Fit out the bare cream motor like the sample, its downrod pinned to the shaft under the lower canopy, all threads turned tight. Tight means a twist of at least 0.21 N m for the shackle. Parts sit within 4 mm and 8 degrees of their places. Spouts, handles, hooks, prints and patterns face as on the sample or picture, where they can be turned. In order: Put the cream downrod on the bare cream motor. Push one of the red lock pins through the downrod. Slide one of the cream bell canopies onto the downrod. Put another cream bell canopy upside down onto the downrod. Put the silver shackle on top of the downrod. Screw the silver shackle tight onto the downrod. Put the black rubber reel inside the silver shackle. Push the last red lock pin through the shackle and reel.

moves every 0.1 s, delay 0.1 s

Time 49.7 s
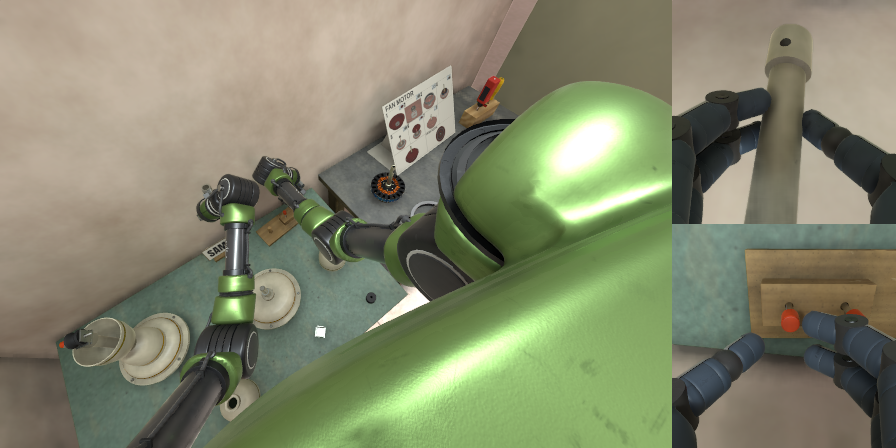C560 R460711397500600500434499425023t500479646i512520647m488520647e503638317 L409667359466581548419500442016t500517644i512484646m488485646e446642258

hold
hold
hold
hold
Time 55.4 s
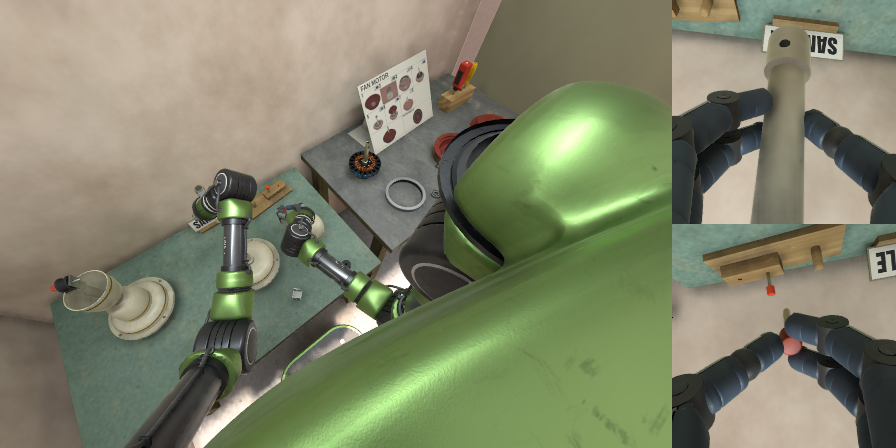C560 R457694375447555564419491442001t500491644i512509646m488509646e539655274 L408665358463581546422500438016t500518644i512485646m488486645e445641260

B445502500
B454502500
B465501500
B478501500
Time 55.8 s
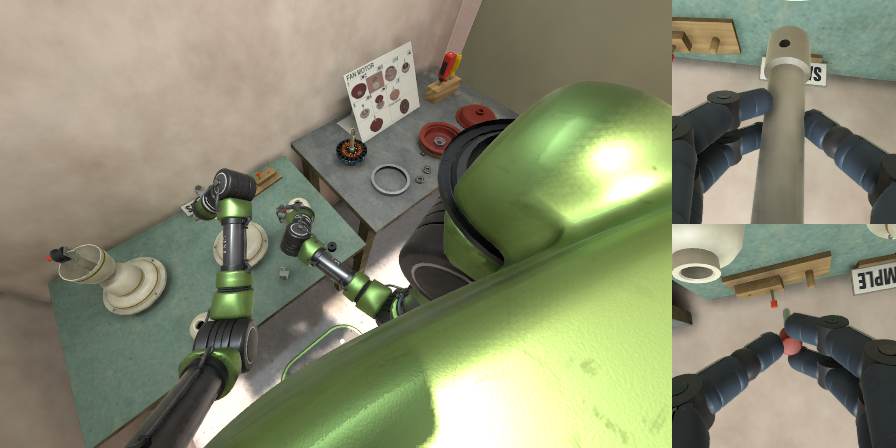C560 R457693376447555565419491442001t500491644i512509646m488509646e538655275 L407665359463581546422500438016t500518644i512485646m488486645e444641261

hold
hold
hold
hold
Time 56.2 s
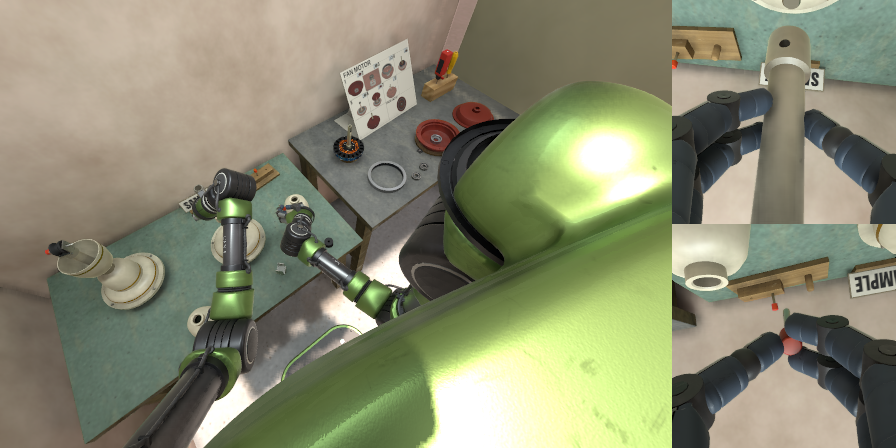C560 R457694375447555564419491442001t500491644i512509646m488509646e539655274 L408665358463581546422500438016t500518644i512485646m488486645e445641260

hold
hold
hold
hold
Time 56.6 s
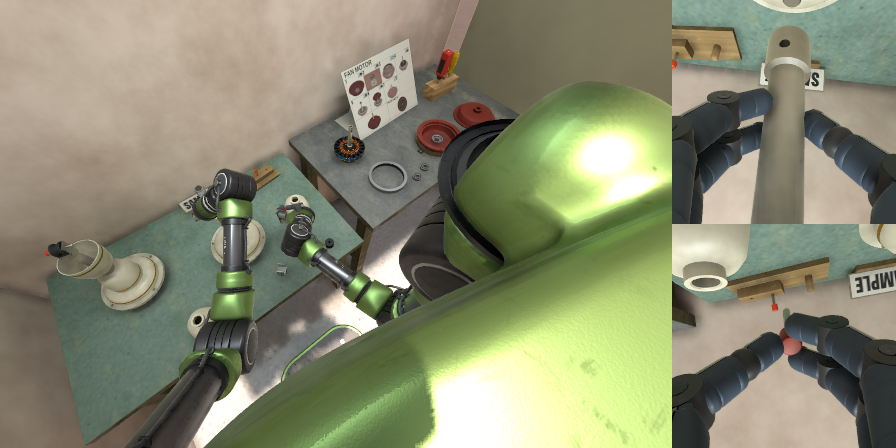C560 R458693375447555564419491442001t500491644i512509646m488509646e539655274 L408665358463581546422500438016t500518644i512485646m488486645e445641260

hold
hold
hold
hold
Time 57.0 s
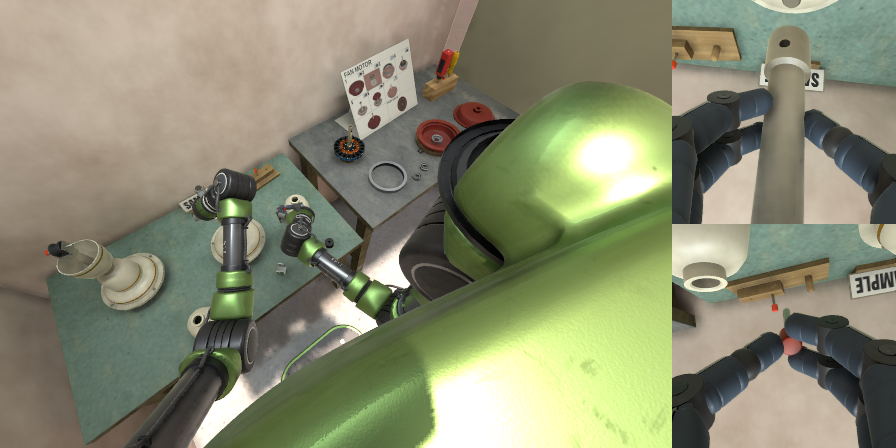C560 R458694375447555564419491442001t500491644i512509646m488509646e540655273 L408665358463581546422500438016t500518644i512485646m488486645e446641259

hold
hold
L499503500500500498500
L498508502499501496500
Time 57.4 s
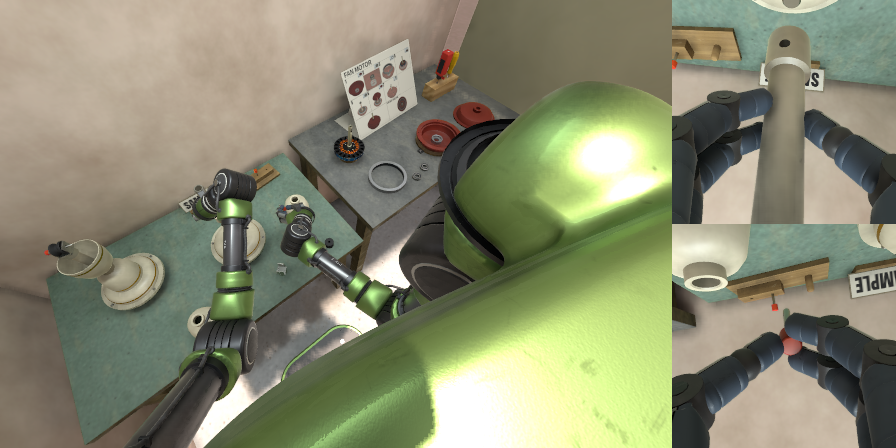C560 R457694375447555564419491442001t500491644i512509646m488509646e539655274 L408665358463581546422500438016t500518644i512485646m488486645e445641260

L497515501500501495500
L497521499500502495500
L498523497
L499522496
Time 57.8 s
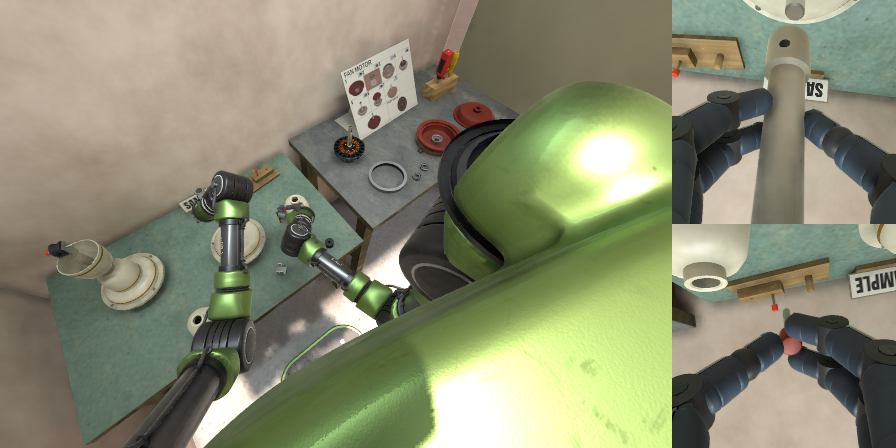C560 R458694375447555564419491442001t500491644i512509646m488509646e539655273 L407670359468583546421503439016t500518644i512485646m488486645e445641259

L500515497
L500508498501501499500
hold
hold
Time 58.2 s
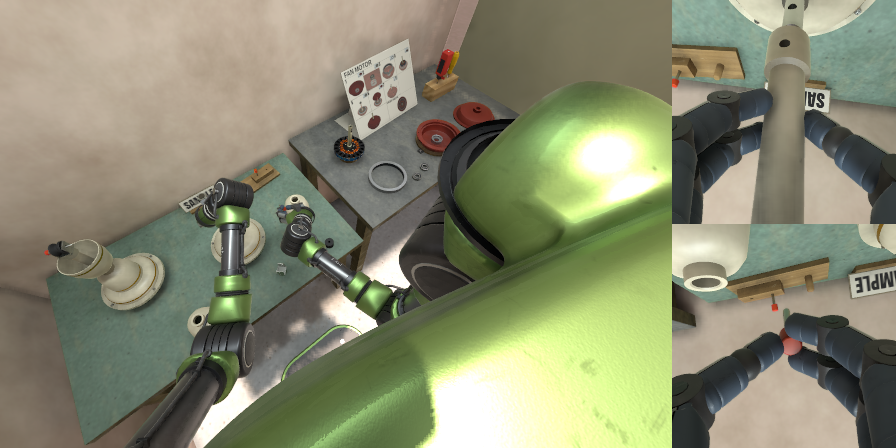C560 R458694375447555564419491442001t500491644i512509646m488509646e539655273 L407675358470583547420505440016t500518644i512485646m488486645e444642258

L500499499500500500500
hold
hold
L501501500497498501500
L501503501495497501500
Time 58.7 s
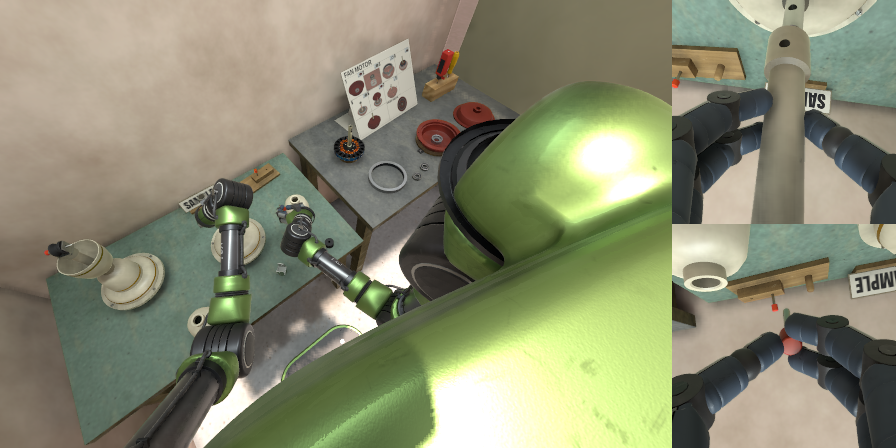C560 R458694375447555564419491442001t500491644i512509646m488509646e539655273 L407675358470583547420505440016t500518644i512485646m488486645e444642258

L501505501
L501508500
L501512499
L500516499
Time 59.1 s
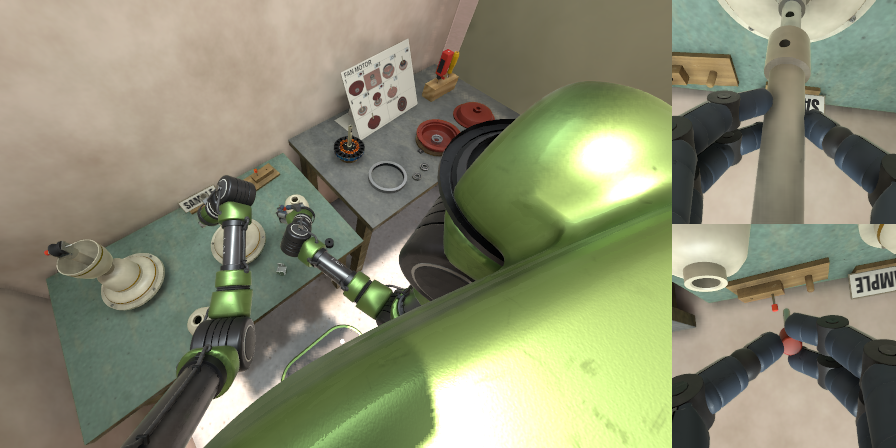C560 R458694375447555564419491442001t500491644i512509646m488509646e539655273 L407677359468585542422501437016t500518644i512485646m488486645e444641260

L500521498
L500524498t500475489m500521490
L500522498
L500517499
